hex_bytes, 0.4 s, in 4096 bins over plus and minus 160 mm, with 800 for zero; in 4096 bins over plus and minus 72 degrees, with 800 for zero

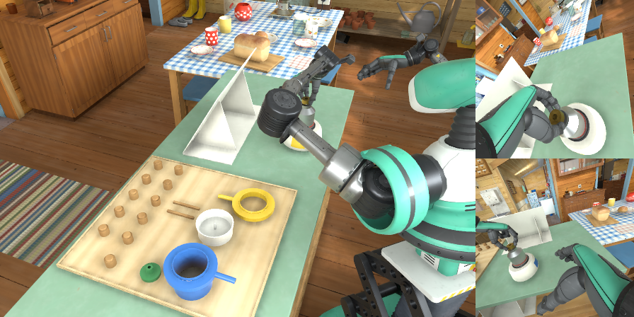R 507 655 1274, -57 65 -50, -68 -4 73, 96, tips 15 -12 123, 21 106 124, 4 106 125, -13 107 122, -28 104 102. L 247 675 1176, 0 100 -1, 35 -1 -94, 25, tips 17 -26 124, 24 -65 125, 6 -68 124, -10 -40 60, -21 -40 54. Base. Camera 858, 0 63 78, 100 0 0

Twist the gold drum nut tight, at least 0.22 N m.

80080080080080080000080080080080080080080080080080080080080080080080180E8007F67F5CD7E477F47F07F37F48167F480A81E7FC8017F47EA7F97E87D7800800800
